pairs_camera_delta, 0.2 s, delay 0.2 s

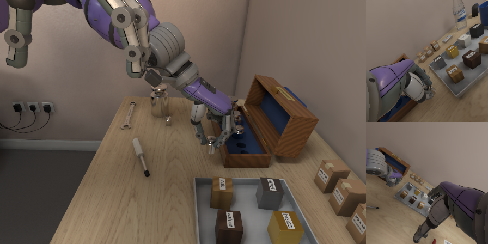R -103 -63 226, -3 86 50, 100 2 2, 96, tips 15 -12 123, 21 106 124, 4 106 125, -13 107 122. L 62 40 511, 1 87 49, -99 -7 14, 14, tips 15 -31 124, 24 -60 125, 7 -61 125, -10 -43 56. Camera 380, 3 -86 -50

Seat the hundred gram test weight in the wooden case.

R: position x=+0 y=+0 z=+0 | L: position x=+73 y=-24 z=+54 rotation rx=+0.8 ry=-4.7 rz=-3.2 grip=-14 thumb thumb_x=+2 thumb_y=-14 thumb_z=-4 index index_x=-2 index_y=+6 index_z=-2 middle middle_x=-1 middle_y=+6 middle_z=-2 ring ring_x=+0 ring_y=+0 ring_z=+0
